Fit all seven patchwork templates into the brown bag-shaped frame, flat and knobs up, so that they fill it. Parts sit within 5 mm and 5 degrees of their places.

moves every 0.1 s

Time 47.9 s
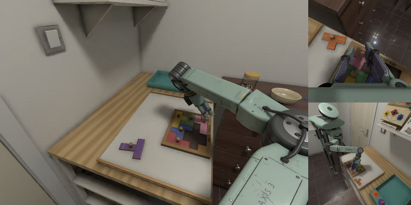C533 R559600381559580509514500401030e567555297

R522486551500488502500
R524496555500487502500
R522506549500487501500
R517511539500490501500
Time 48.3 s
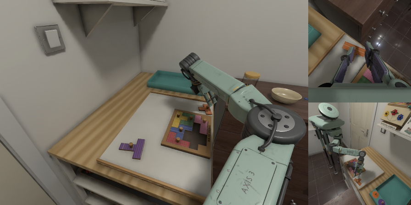C534 R568597402554582517530500405030e561556305

R511513525500493500500
R505512514
R502509506501498500500
hold
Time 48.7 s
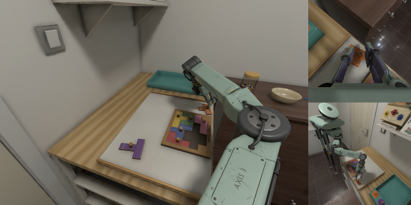C534 R572602409553583520536500407030e559560309

hold
hold
hold
R500490500500500500540
R500478500500500500540
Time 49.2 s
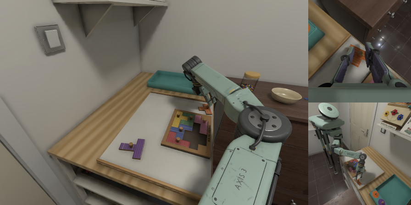C534 R572601409553583521536500407031e559559308

R500463500500500499540
R500455500500500499535
R500454500
R500461500
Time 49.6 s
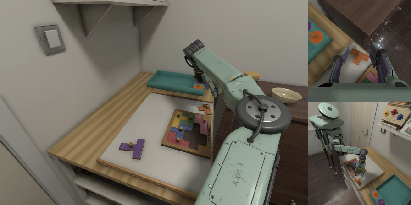C533 R572584409553582521536500407062e554552309

R500473500
R500482500
R500492500
R500498500
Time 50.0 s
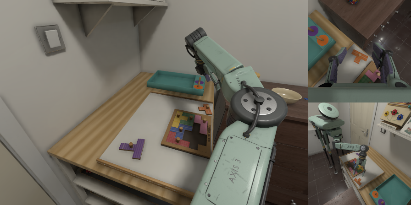C533 R572575409553582521536500407072e551548310

hold
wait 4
R500493500
R500486500
R499480500
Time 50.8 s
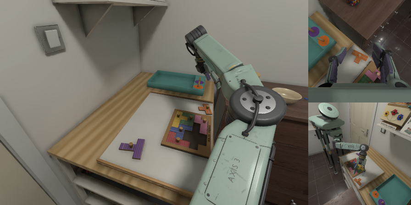C534 R572574409553582521536500407072e550547310

R500480500
R500483500
R500488500
hold
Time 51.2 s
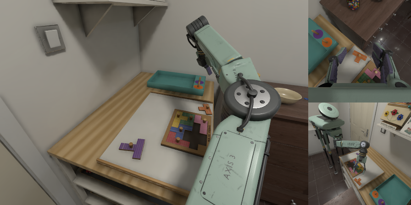C533 R572566409553582521536500407072e547544311

hold
hold
hold
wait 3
R500508500500500500460
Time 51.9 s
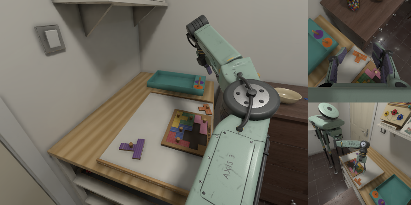C534 R572566409553582521536500407072e547544311

R500519499500500500460
R501535499500500500460
R501545500
R500553500
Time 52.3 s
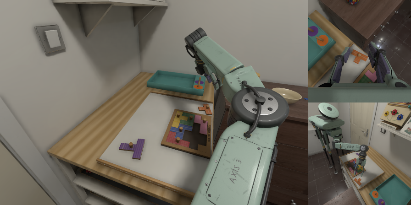C533 R572575409554582521536500407052e553549309

R499552500
R500545499
R500538500
R500527500
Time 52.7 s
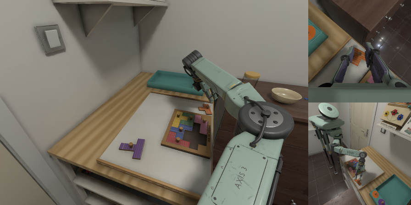C534 R572598408554582521536500407030e558557308

R500518500
R499509500
R500503500
hold
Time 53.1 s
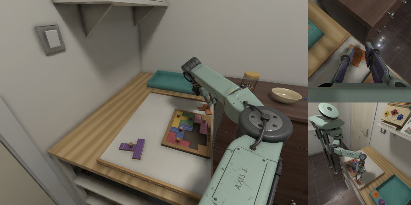C534 R572603408553582521536500407030e559560308

hold
hold
R500507500
R500515500500500501500
R500516500
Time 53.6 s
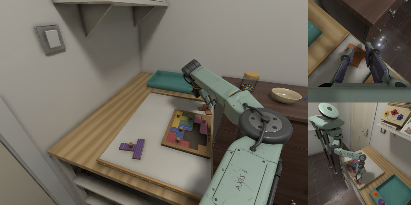C533 R572606408553582521536500407030e560561308

R500511500
R500506500
hold
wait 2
R500500500500500500470
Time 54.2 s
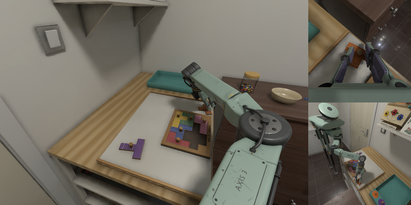C534 R572609409553582521536500407030e560562308

hold
hold
hold
hold
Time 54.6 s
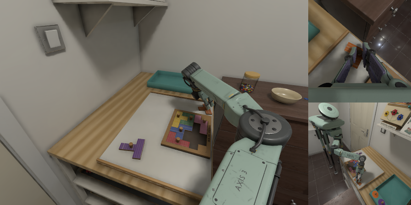C534 R572609409553582521536500407015e560562308

hold
hold
hold
R500494499
